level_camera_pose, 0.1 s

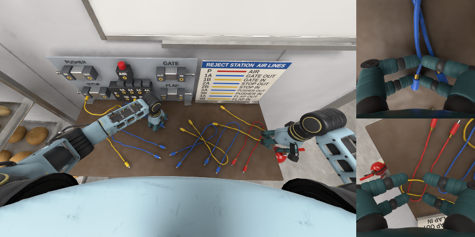R 390 545 163, 0 100 0, -95 0 31, 20, tips 19 -18 109, 19 18 109, -19 18 109, -19 -18 109. L -112 682 326, 0 100 1, 54 -1 84, 0, tips 18 14 106, 19 -1 107, -19 -11 107, -19 12 108. Base. Head 1 62. Camera 675, 0 88 47, 100 0 0
R597636291500600500405500531020t500500500i500500500m500500500r500500500 L472671331500600501554499584000t500500500i500500500m500500500r500500500 B500500500 E500500

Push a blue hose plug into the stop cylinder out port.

Rt500499499 L470661331500600500552500585000t500490493i500514486m500517486r500482486
